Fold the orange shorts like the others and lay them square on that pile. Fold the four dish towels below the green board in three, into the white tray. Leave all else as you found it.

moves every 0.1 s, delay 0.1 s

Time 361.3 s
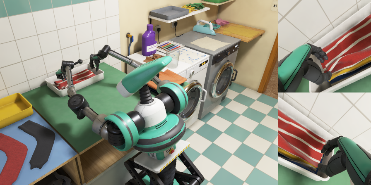C533 R414699639489599504430489570031t515524624i524570625m506570625r490541566l478539560e513682595 L370703600497599510570509430035t515478624i524428625m506428625r490459566l478461560e418683502

R505481494499500499500e500488498 L508475492499500500500
R505481494499500498500e500486496 L508475492499500499500
R505480494498500498500 L508474492499500499500
R505481494 L507477492498500499500
R504482495499500499500 L507478493498500499500e504484498
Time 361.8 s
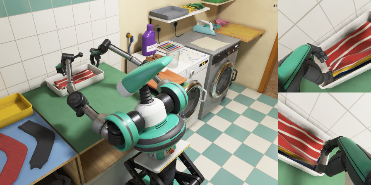C533 R417689636492600501429493571031t515524624i524570625m506570625r490541566l478539560e513676593 L374690595498600508571507429035t515478624i524428625m506428625r490459566l478461560e419677501

R504484495499500499500 L508481493499500498500
R504487495499500499500 L507484493
R503490496 L505489495499500499500
R501495498 L502494497
hold
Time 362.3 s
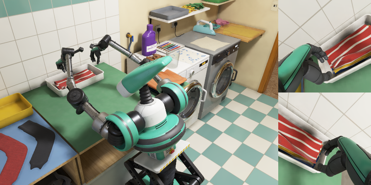C533 R418683634493600500429495571031t515524624i524570625m506570625r490541566l478539560e512672591 L377682592500600507571505429035t515478624i524428625m506428625r490459566l478461560e419672500

hold
R500499500
hold
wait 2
B497497500
B492493500
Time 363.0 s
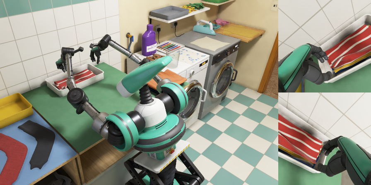C533 R418683634493600500429495571031t515524624i524570625m506570625r490541566l478539560e513672591 L377682592500600507571505429035t515478624i524428625m506428625r490459566l478461560e420672500

B486488500
B480483500
B474478500
B469473500
B466470500
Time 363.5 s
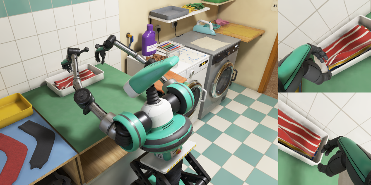C533 R432683633493600500429495571031t515524624i524570625m506570625r490541566l478539560e528672590 L390683591500600507571504429035t515478624i524428625m506428625r490459566l478461560e436672499

B462467500
B459464500
B456461500
B454459500
R502499500 B452459500
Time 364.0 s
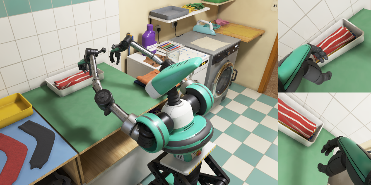C533 R461683631493600500429495571031t515524624i524570625m506570625r490541566l478539560e559672588 L420683589500600507571504429035t515478624i524428625m506428625r490459566l478461560e466672497

B452459500
B453459500
B454459501
B456461500
B458463500
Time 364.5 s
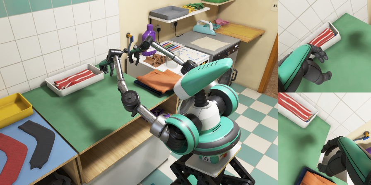C533 R496683628493600500429495571031t515524624i524570625m506570625r490541566l478539560e593672586 L454682587500600507571505430035t515478624i524428625m506428625r490459566l478461560e500672494

B461466500
B465469500
B469473500
B474478500
B479482500
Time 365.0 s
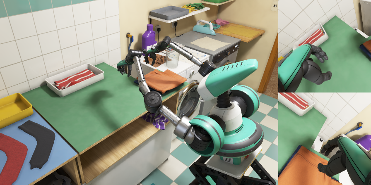C533 R522682627493600500429495571031t515524624i524570625m506570625r490541566l478539560e617672584 L481682585500600507571505429035t515478624i524428625m506428625r490459566l478461560e524672493

B485487500
B491492500
hold
hold
hold
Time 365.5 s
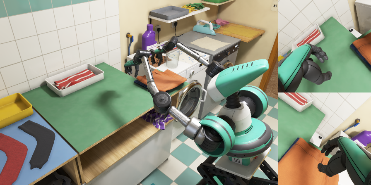C533 R530682626493600500429495571031t515524624i524570625m506570625r490541566l478539560e623672584 L488682585500600507571505429035t515478624i524428625m506428625r490459566l478461560e530672492

hold
hold
R509499492t500497500i500504500m500504500 L510499492t500504500i500496500m500496500
R517501484501500501500t500492500i500509500m500509500 L518502484501500501500t500507500i500493500m500493500
R526503477m500508500 L526504477
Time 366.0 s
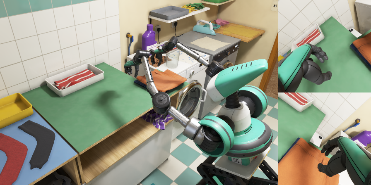C533 R532683624493600501429495571034t515523624i524572625m506572625r490541566l478539560e629674588 L490683583500600507571505429038t515479624i524426625m506427625r490459566l478461560e526675487

R532504473501500501500t500494500 L532505473501500501500
R534506472501500501500 L535506472501500501500
R534507472501500501500e536510514 L535508473501500501500e486510472
R533508472500500501500e536509511 L535509474501500500500
R533510473500500501500e532507508 L534511474501500500500
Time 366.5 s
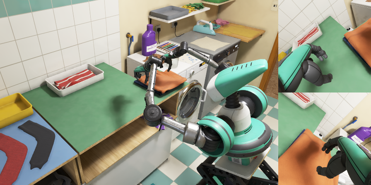C533 R549686610490599504430490571048t515515624i524579625m506578625r490541566l478539560e649681597 L508686569496599510571510430048t515484624i524421625m506421625r490459566l478461560e517682472

R534511474 L535511474
R535512474 L536513474
R536515474 L537516475
R536518475 L536518475
R535520478 L534520477
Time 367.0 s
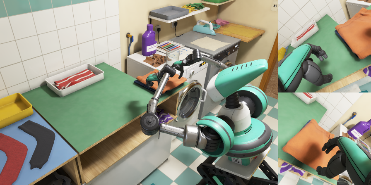C533 R567694596489599504430489571048t515515624i524579625m506578625r490541566l478539560e666687599 L527694555496599511571511430048t515484624i524421625m506421625r490459566l478461560e514687463

R533522481 L532522480e498507492
R528525485 L528525485e499506495
R523528488 L523528489
R519534491 L519534492
R517539494500500499500 L517539493
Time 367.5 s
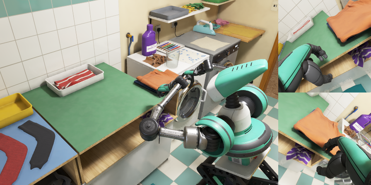C533 R584710587489599504430490571048t515515624i524579625m506578625r490541566l478539560e683692597 L543710546496599511571510430048t515484624i524421625m506421625r490459566l478461560e513693460

R515542496e527508492 L515542496
R512543498e525506492 L512543498
R508544501501500501500 L509543501501501500500
R505543503502500502500 L506542503502501501500e502517496
R504543504503500502500 L503542503503500502500e503516496
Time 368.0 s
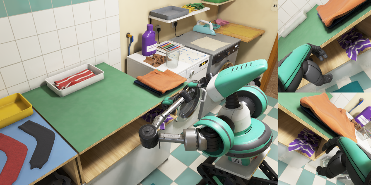C533 R589731586488599504430488570048t515515624i524579625m506578625r490541566l478539560e695697592 L548731546496599511570511430048t515484624i524421625m506421625r490459566l478461560e513703458

R503543504503500502500 L503542503503500503500e503518497
R502543503504500503500 L502543503503500504500e504520498
R502543503505500504500 L501542504504500504500e505519497
R500543504505500505500 L499542505506500505500e505519497
R497542506506500506500 L497541506506500506500e505520498
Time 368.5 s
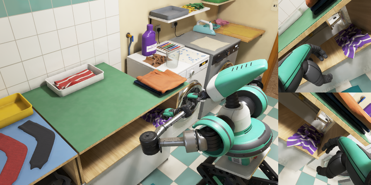C533 R590755588482598511431480569048t515515624i524579625m506578625r490541566l478539560e698702590 L549755548489598518569520431048t515484624i524421625m506421625r490459566l478461560e516714457

R495538508506500506500 L496538507506500505500e506519500
R495533508506500505500 L495534507505500505500e506515500
R496527506505499504500 L495527506504500504500e505512501
R496520505503499503500 L496519504504500503500e504509501
R498511502501500502500 L497511502
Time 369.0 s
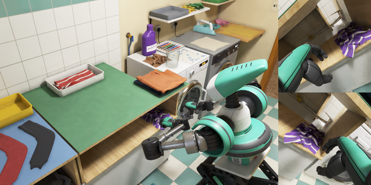C533 R587773592473594520433467566048t515515624i524579625m506578625r490541566l478539560e695710590 L546773552480594527566533433048t515484624i524421625m506421625r490459566l478461560e518722457

R499502501 L499503501
hold
hold
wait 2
R500499500
hold
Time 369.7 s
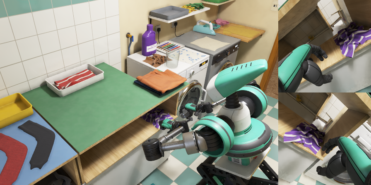C533 R586775593472594520433466566048t515515624i524579625m506578625r490541566l478539560e695710590 L546775552479594528566534433048t515485624i524421625m506421625r490459566l478461560e519722457

R500499500
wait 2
R500499500 L495502506500499501500t500494500i500505500m500505500
L490505513t500488500i500511500m500511500
L486507519499499501500t500488500i500512500m500512500
L483508522499499502500t500490500i500511500m500512500e503499514
R500500500 L481508524t500491500i499511500m500511500e503499515
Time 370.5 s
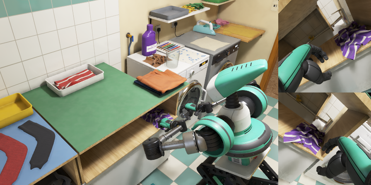C533 R586775593472594520433466566048t515515624i524579625m506578625r490541566l478539560e695710590 L541777558477594527567535434027t515474624i524432625m506432625r490459566l478461560e520722462

L482509524500500502500t500492500i500504500m500505500e504501515
L482510524500499502500t500498500i500504500m500504500e505502516
L481509524500499502500t500497500i500503500m500502500e505501516
L481509524t501498499i499502500m500503499l501500499e505501516
L481509524499500499500t500499500i500501500m500501500l501500500
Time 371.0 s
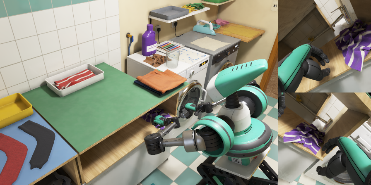C533 R586775593472594520433466566048t515515624i524579625m506578625r490541566l478539560e695710590 L530783572474593525566536435010t515466624i524441625m506441625r490459566l478461560e522723471

L481509524t500497499i500501499m500502499
L481510524499500499500t501491497i499505498m500505498r500500498l500500498
L482510524499500498500t500500501i500500501m500501500r500501500l499500500
L483509525499500498500t501495499i500502500m500502499r500500499l500500499e510499521
L484509525498500499500t501490497i499505499m500504498r500500497l500500498e512498523
